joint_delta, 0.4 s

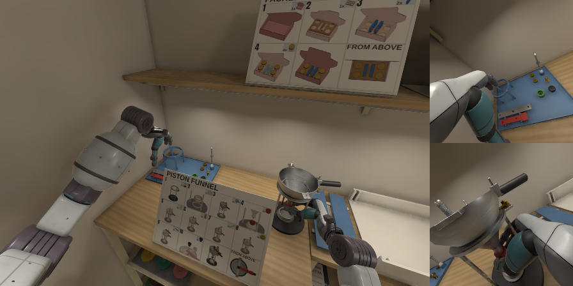R joints 5 11 10 118 31 -48 54, 643 -264 95, 56 68 -47, 77 -63 0, 30, tips 21 32 153, 30 84 154, 6 81 154. L joints 52 36 -21 97 33 -89 18, 780 331 227, 0 7 -100, -100 3 1, 119, tips 22 30 142, 30 -146 143, 5 -146 144. Torso joints 553. Base. Camera 139 9 696, 85 9 -52, 10 -99 0

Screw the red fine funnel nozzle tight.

R508530502479586494444483t501512498i500494498m500497499 L501499499500499499500500t499500500i500500500m500500500 B500500500
